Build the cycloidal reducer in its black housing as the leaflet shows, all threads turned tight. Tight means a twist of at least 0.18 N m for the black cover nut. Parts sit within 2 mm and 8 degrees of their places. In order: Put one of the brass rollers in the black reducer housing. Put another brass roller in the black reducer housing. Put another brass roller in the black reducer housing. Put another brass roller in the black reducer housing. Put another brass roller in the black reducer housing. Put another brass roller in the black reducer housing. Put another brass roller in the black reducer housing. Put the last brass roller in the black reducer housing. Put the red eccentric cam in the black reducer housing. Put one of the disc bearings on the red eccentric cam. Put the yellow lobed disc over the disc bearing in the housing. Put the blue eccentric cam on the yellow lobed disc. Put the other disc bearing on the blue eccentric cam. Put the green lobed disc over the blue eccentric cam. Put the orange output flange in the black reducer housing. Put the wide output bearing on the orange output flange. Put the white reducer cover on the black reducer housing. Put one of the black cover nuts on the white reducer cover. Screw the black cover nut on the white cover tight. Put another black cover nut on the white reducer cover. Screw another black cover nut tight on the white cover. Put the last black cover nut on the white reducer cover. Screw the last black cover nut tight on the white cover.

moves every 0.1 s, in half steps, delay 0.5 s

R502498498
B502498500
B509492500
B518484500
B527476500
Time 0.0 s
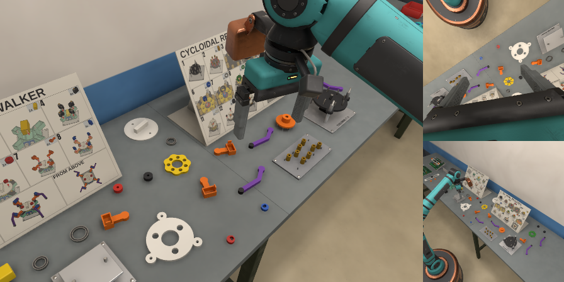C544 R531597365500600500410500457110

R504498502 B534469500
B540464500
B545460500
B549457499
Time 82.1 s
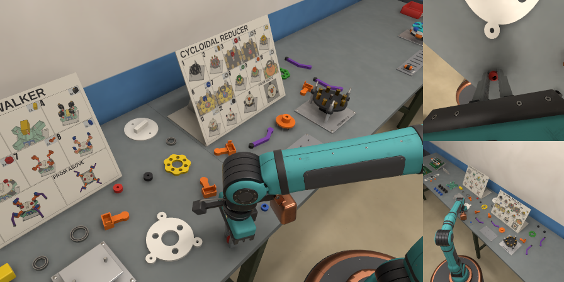C544 R525686361500600500469500595019

R525416530500476500500
R543430555500464500500
R559442579500452500500
R576454603502438500500
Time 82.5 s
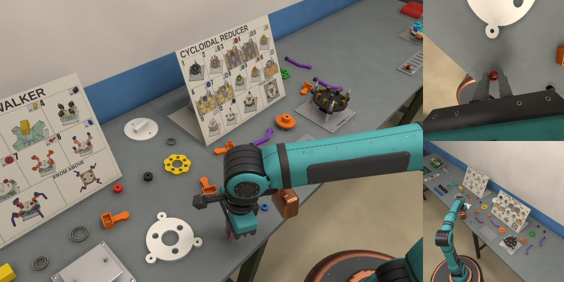C544 R525676361500600500466500594019

R588464620502428500500
R596474632502416500500
R600478636502410500500
R602480640502404500500
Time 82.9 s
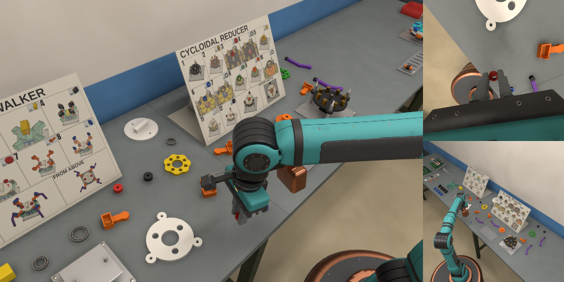C544 R530665368500600499451501587019

R604482640504400500500
R602482638504398500500
R600482634502396500500
R596482630502398500500
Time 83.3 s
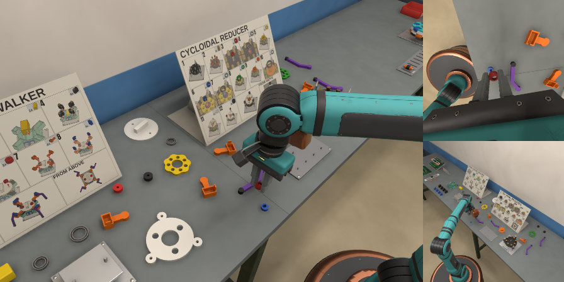C544 R546660392500600499414501551019

R596484630502398500500
R594484630504398500500
R594484630504398500500
R594482630502398500500
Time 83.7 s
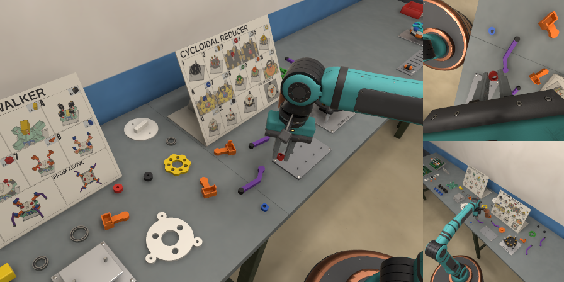C544 R560658411500600499400500504019

R596482630502398500500
R598484634502398498500
R600484638502398498500
R602482640502400498500
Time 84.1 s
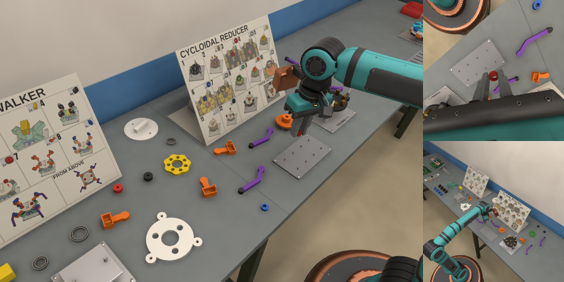C544 R577655435499600500418499442019

R602482642502402500500
R602486638502410500500
R598492634502418500500
R590506622502430498500
